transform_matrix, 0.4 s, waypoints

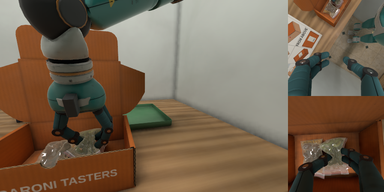R 423 -135 56, 26 -15 -95, -50 -87 0, 19, tips 0 -17 145, 12 17 146, -12 20 146. L 406 215 309, -1 -17 -98, -100 -1 1, 34, tips 0 26 146, 12 -25 147, -12 -25 147. Base. Head -44 11. Camera 168 -64 203, 71 -68 -20, -69 -72 0
right matrix: 0.827 -0.496 0.265 0.423 -0.472 -0.869 -0.150 -0.135 0.304 -0.001 -0.953 0.056; gripper: 0.019; thumb: 0.000 -0.017 0.145; index: 0.012 0.017 0.146; middle: -0.012 0.020 0.146
left matrix: 0.009 -1.000 -0.006 0.406 -0.985 -0.008 -0.174 0.215 0.174 0.007 -0.985 0.309; gripper: 0.034; thumb: 0.000 0.026 0.146; index: 0.012 -0.025 0.147; middle: -0.012 -0.025 0.147
base: 0.000 0.000 0.000
head: -0.761 0.196

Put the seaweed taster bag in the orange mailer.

right matrix: 0.827 -0.495 0.267 0.423 -0.472 -0.869 -0.149 -0.135 0.306 -0.002 -0.952 0.051; gripper: 0.015; thumb: 0.000 -0.016 0.144; index: 0.012 0.016 0.146; middle: -0.012 0.019 0.147
left matrix: 0.009 -1.000 -0.006 0.406 -0.985 -0.008 -0.175 0.215 0.175 0.007 -0.985 0.309
head: -0.759 0.197
